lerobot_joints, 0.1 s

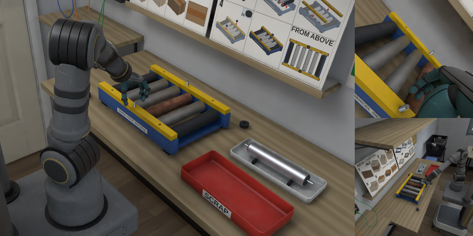R joints 67 6 109 127 -53 39 81, 393 206 101, 0 0 -100, 100 -3 0, 44, tips 13 10 105, 18 67 105, 3 67 106. Torso joints 455. Base. Camera -259 -650 766, 58 59 -56, 74 -68 5
{"j1.pos": 66.6, "j2.pos": 5.7, "j3.pos": 109.3, "j4.pos": 126.7, "j5.pos": -52.6, "j6.pos": 38.6, "j7.pos": 80.8, "grip.pos": 55, "thumb_x.pos": 12.8, "thumb_y.pos": 10.4, "thumb_z.pos": 104.5, "index_x.pos": 17.6, "index_y.pos": 67.3, "index_z.pos": 105.3, "middle_x.pos": 3.2, "middle_y.pos": 67.3, "middle_z.pos": 105.5, "t1.pos": 455.0, "forward.pos": 0.0, "left.pos": 0.0, "turn_left.pos": 0.0}

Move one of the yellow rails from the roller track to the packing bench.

{"j1.pos": 65.7, "j2.pos": 0.6, "j3.pos": 106.7, "j4.pos": 128.1, "j5.pos": -49.4, "j6.pos": 33.2, "j7.pos": 80.2, "grip.pos": 45, "thumb_x.pos": 12.7, "thumb_y.pos": 14.4, "thumb_z.pos": 104.5, "index_x.pos": 17.6, "index_y.pos": 62.3, "index_z.pos": 105.3, "middle_x.pos": 3.2, "middle_y.pos": 62.3, "middle_z.pos": 105.5, "t1.pos": 455.0, "forward.pos": 0.1, "left.pos": 0.0, "turn_left.pos": 0.0}
